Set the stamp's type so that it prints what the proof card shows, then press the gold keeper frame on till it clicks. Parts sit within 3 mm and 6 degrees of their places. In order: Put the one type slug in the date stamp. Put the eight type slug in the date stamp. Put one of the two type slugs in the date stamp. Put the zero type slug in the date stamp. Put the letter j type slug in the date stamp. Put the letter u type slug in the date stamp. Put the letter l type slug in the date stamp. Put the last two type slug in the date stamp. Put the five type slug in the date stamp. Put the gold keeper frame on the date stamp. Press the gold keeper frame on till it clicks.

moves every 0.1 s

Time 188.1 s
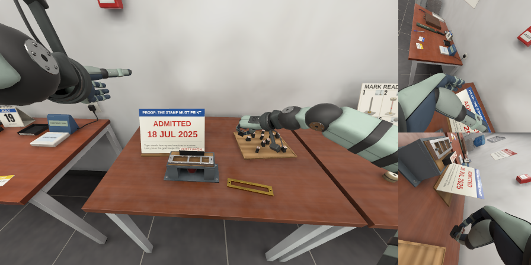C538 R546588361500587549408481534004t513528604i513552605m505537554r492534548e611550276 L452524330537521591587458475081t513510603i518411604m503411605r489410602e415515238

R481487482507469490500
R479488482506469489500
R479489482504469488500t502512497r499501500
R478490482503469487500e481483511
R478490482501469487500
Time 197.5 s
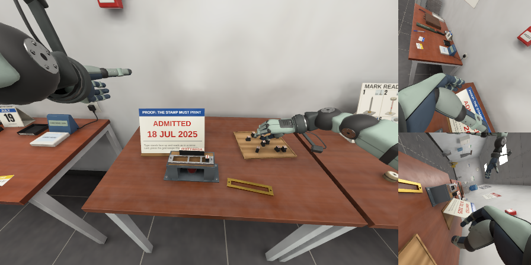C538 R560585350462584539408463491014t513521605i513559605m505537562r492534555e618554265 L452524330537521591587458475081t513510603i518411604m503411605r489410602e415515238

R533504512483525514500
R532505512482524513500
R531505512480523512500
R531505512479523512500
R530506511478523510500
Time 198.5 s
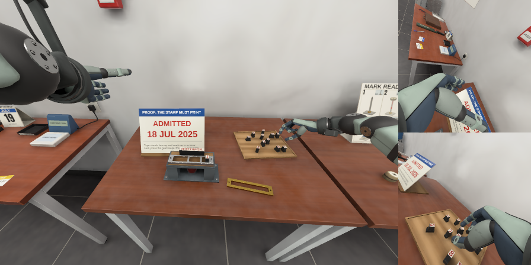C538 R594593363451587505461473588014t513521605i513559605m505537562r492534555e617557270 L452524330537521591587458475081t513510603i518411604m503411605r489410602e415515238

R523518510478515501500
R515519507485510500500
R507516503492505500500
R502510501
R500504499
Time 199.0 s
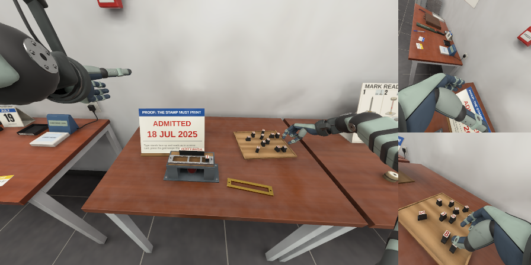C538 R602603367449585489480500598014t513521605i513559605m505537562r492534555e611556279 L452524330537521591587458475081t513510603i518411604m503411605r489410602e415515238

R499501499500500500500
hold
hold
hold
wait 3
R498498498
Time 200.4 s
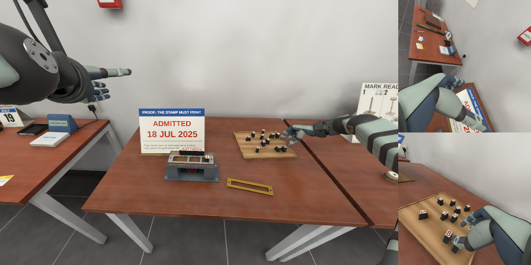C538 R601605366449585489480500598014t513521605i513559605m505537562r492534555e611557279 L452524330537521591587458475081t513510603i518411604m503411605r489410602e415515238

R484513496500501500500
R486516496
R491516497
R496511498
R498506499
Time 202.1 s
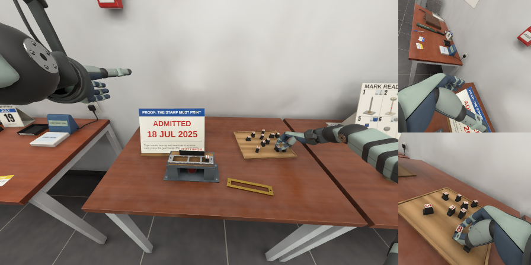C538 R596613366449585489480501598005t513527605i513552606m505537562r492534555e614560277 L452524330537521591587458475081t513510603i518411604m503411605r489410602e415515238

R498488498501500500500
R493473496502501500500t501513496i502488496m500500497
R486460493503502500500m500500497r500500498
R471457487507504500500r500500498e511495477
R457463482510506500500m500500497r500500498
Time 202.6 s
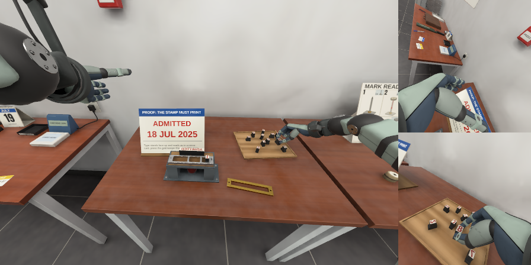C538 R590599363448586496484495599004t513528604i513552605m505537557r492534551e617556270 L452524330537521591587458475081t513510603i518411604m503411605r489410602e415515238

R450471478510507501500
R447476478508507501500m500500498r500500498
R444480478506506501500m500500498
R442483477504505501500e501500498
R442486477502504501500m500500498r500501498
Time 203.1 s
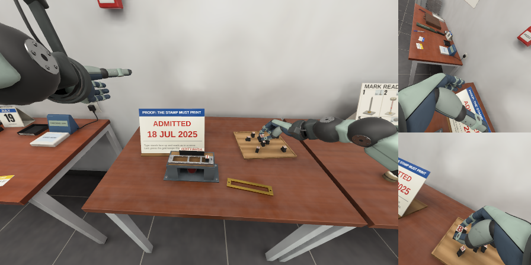C538 R561587352448584514496481598004t513528604i513552605m505537554r492534549e622560261 L452524330537521591587458475081t513510603i518411604m503411605r489410602e415515238

R443489478500504501500
R442490478498503501500
R442491478496502502500
R442493478494502501500m500501499r499501499
R442495478492502501500
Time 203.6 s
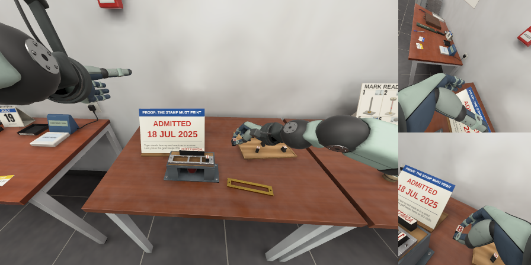C538 R534582342448584514502484599004t513528604i513552605m505537553r492535547e611542268 L452524330537521591587458475081t513510603i518411604m503411605r489410602e415515238

R443499479490501501500
R448502481489501501500
R461504485492500500500
R474505489e477490511
R487505494499500500500e489497509
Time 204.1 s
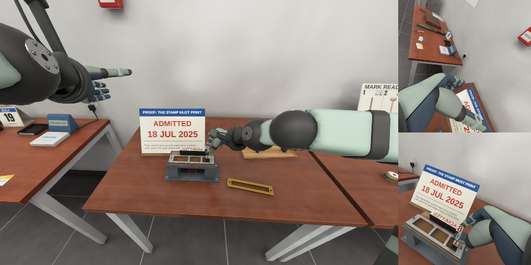C538 R508584332448585502503500600004t513528604i513552605m505538552r491536547e592528275 L452524330537521591587458475081t513510603i518411604m503411605r489410602e415515238

R496504497
R499501499
hold
R500500499
hold
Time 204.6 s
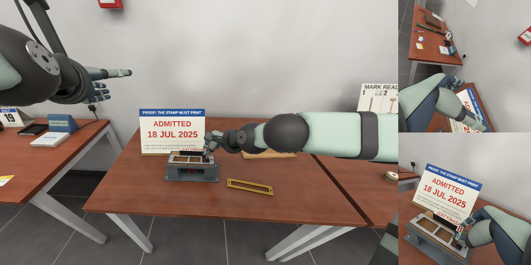C538 R506585331448585502504500600004t513528604i513552605m505538552r491536547e591528277 L452525330537521591587458475081t513510603i518411604m503411605r489410602e415515238

hold
hold
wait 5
R500501499502501500500
R500503497504503500500
R499504496506504500500t502513496
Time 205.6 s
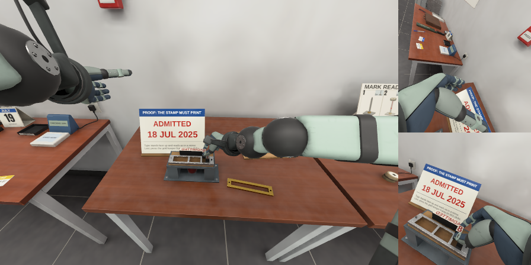C538 R506586331448585506506496600004t513528604i513552605m505538552r491536547e590527276 L452525330537521591587458475081t513510603i518411604m503411605r489410602e415515238

R499505496507503500500
R499506497507501500500
R500506498506500500500
R501505498504500500500
R502505498503500500500
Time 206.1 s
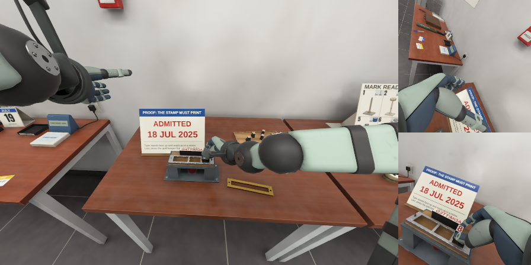C538 R506589330448584516508486599004t513529604i513552605m505538552r491536547e588527277 L452525330537521591587458475081t513510603i518411604m503411605r489410602e415515238

R502505499
R502504499
R501504499
R500503498
R500502497
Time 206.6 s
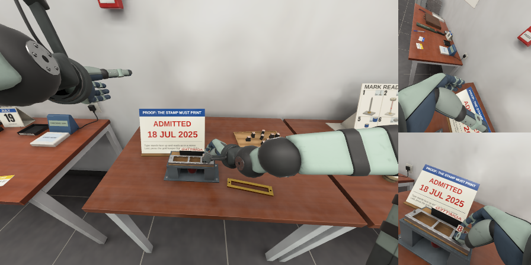C538 R507592330448584517508485599004t513529604i513552605m505538552r491536547e589528278 L452525330537521591587458475081t513510603i518411604m503411605r489410602e415515238

R500501498495500500500
R500500501490500500500
R500501503489500501500
R500502503492500501500
R500503501495500500500
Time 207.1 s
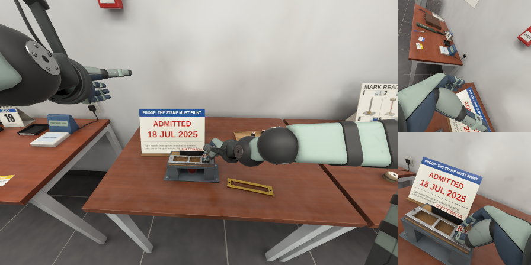C538 R507593330448585505508499600004t513529604i513552605m505538552r491536547e589529279 L452525330537521591587458475081t513510603i518411604m503411605r489410602e415515238

R500504500
hold
hold
hold
Rt501507498i501493498
Rt500501500i500499500
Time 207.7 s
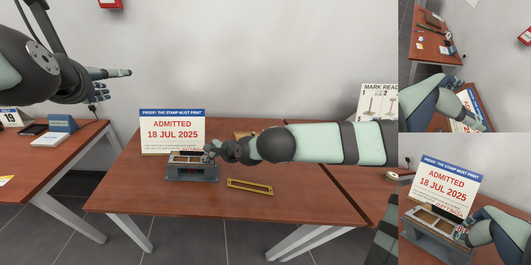C538 R507594331448585503508501600005t513528605i513552605m505538552r491536547e589529280 L452525330537521591587458475081t513510603i518411604m503411605r489410602e415515238

Rt500499500i500501500
hold
R500500499t500499500i500501500
Ri500501500
Rt500496500i500505500
Rt500493500i500505500m500499504r500499504
Rt499492499m500498506
Rt499493499i499501500m500499507r500499504
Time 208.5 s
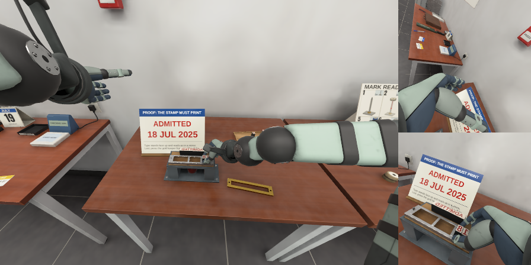C538 R507594331448585503508501600014t513521605i513558606m505537555r491535549e589529279 L452525330537521591587458475081t513510603i518411604m503411605r489410602e415515238

Rt499498500m500500506r501499505
Rt500501500m500500504
Rm500500502r500499504
Rm500500502r500500502
R500499498t500501500
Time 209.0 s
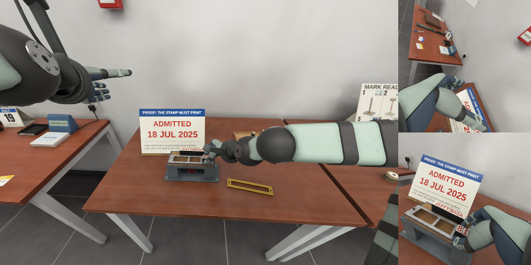C538 R507594331448585503508501600015t512520604i512558606m505536562r492534555e589529279 L452525330537521591587458475081t513510603i518411604m503411605r489410602e415515238

R500500497
R500498497
R500494498
R504487502501502500500
R514479509502507499500
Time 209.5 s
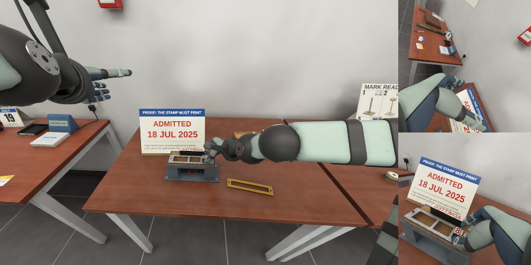C538 R508591331448585505509500600015t513520604i512558606m505536562r492534555e589528278 L452525330537521591587458475081t513510603i518411604m503411605r489410602e415515238

R524478516503515498500
R533485521505524497500
R538493525506529497500e482489498
R540498527505531498500e479492504
R541502528504532500500e476494509
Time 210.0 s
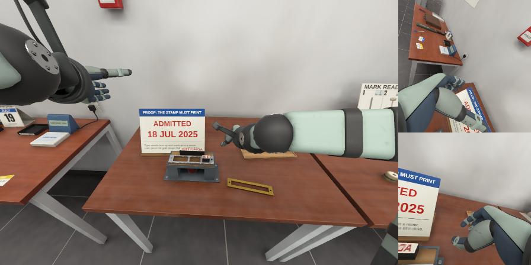C538 R525585344460586532550492586015t513520604i512558606m505536562r492534555e584523275 L452524330537521591587458475081t513510603i518411604m503411605r489410602e415515238

R542504529503533501500e475497513
R542507529502533502500e475501517
R542510530501532503500e471501516
R542513531501532504500e465500515
R542516531500532505500e463505520
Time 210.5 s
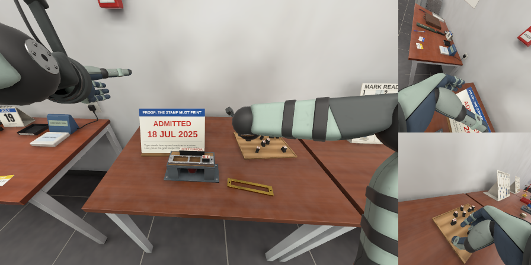C538 R551590363484583553593494537015t513520604i512558606m505536562r492534555e570522282 L452524330537521591587458475081t513510603i518411604m503411605r489410602e415515238

R539519531498531505500e464514526
R535523530497529504500e463523530
R526524525498523502500e470528530
R516521517499514501500e483524523
R509515508500506501500
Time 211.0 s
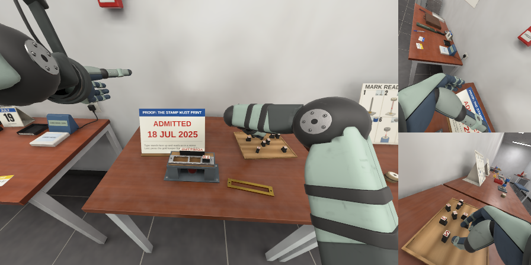C538 R566602376502585553600500497015t513520604i512558606m505536562r492534555e554532295 L452525330537521591587458475081t513510603i518411604m503411605r489410602e415515237

R504509503500502500500
R501504500
hold
R500500499
hold
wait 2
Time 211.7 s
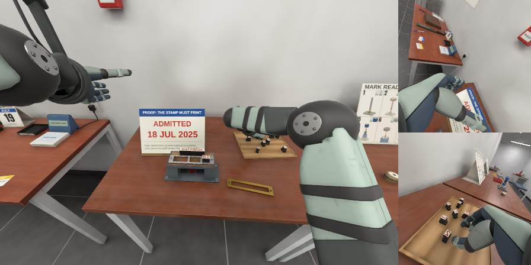C538 R566604377502585553600500496015t513520604i512558606m505536562r492534555e554535297 L452524330537521591587458475081t513510603i518411604m503411605r489410602e415515238

R500501501
R501504504
R501510510
R502515514500501500500
R502517512
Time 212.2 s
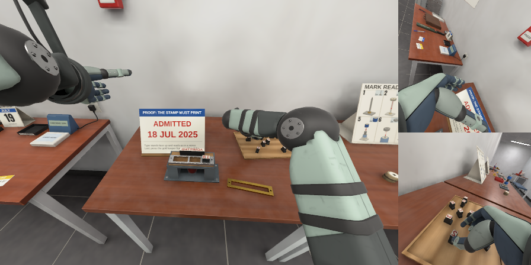C538 R566609382503585553600500495015t513520604i512558606m505536562r492534555e552539300 L452525330537521591587458475081t513510603i518411604m503411605r489410602e415515238

R501516506
R500511501
R500506499
hold
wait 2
Rt500503500i500495500
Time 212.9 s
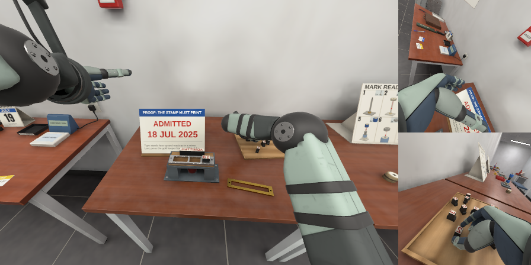C538 R566613383503585553600500495015t513520604i512558606m505536562r492534555e551543302 L452524330537521591587458475081t513510603i518411604m503411605r489410602e415515237

Rt500504500i500494500
Rt500504500i500494500
Rt500504500i501493500
Rt500503500i501494500
Rt500503500i501493500
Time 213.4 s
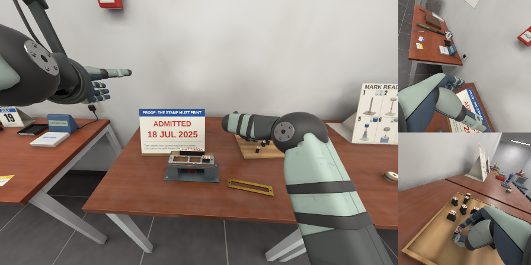C538 R566613383503585553600500495007t513524604i513551606m505536562r492534555e551543302 L452524330537521591587458475081t513510603i518411604m503411605r489410602e415515237

Rt500503499i500496498
Rt500508498i501492497m500500498r500500498
R500500499500501501500t501513496i502488495m500500497
Rr500500497
R500497499500500500500t502513496m500500497
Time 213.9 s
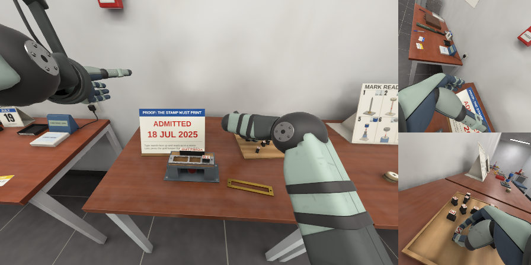C538 R566613383503585553600501494005t512525604i513549606m505536560r492534553e551543302 L452525330537521591587458475081t513510603i518411604m503411605r489410602e415515237

R501493499i502488496m500500497r500500498
R499482497501499500500r500500498
R494468494501496500500
R484461488501490499500i502487495m500500497r500500498
R472462479502481498500
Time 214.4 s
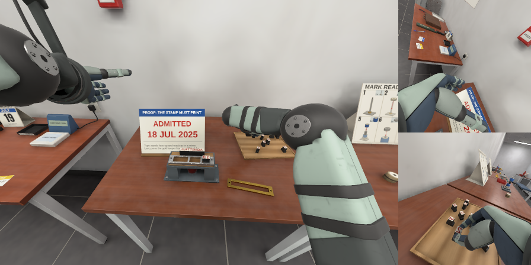C538 R564604381500584554600500499005t513526604i513549606m505537557r492534551e552535297 L452525329537521591587458475081t513510603i518411604m503411605r489410602e415515237

R462468473502475497500r500500498
R458474470502472496500t501512497m500500498r500501498
R455479469502471496500
R454482469501471496500
R453485469500471497500i502488496m500501499r500501499
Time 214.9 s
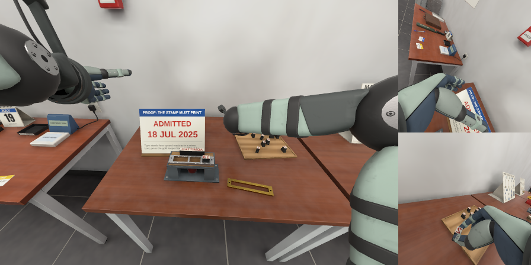C538 R543589367480583552589493545005t513525604i513549605m506537554r492535548e559518279 L452524330537521591587458475081t513510603i518411604m503411605r489410602e415515238

R453487468499471497500
R453489468499471498500
R453491469498471498500
R453493469497470499500e523503497
R453495469496469501500e528509505
